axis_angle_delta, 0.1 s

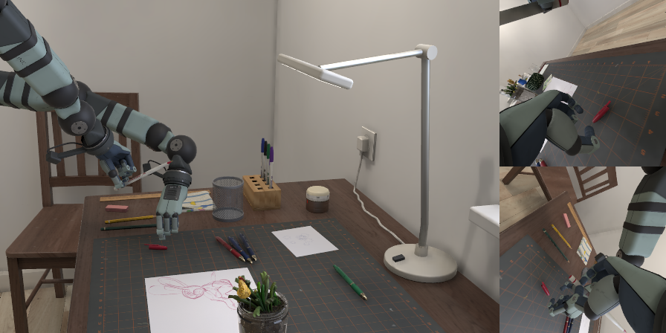R 466 -83 156, 36 -18 -91, 33 94 -6, 0, tips 15 31 89, 16 44 91, 5 38 53, -9 36 47. L 548 -86 34, -2 2 -100, 34 94 1, 16, tips 14 -19 90, 14 -60 91, 5 -36 62, -9 -33 55. Camera 463 -1209 563, 23 92 -31, 97 -24 1

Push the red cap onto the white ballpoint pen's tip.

right thumb: 0.2 1.1 -0.6; index: 0.2 -1.2 -0.8; middle: 0.0 0.0 0.0; ring: 0.0 0.0 0.0
left position: 0.0 0.0 0.0; gripper: 1.6; thumb: 0.0 0.0 0.0; index: 0.0 0.1 0.0; middle: 0.0 0.0 0.0; ring: 0.0 0.0 0.0
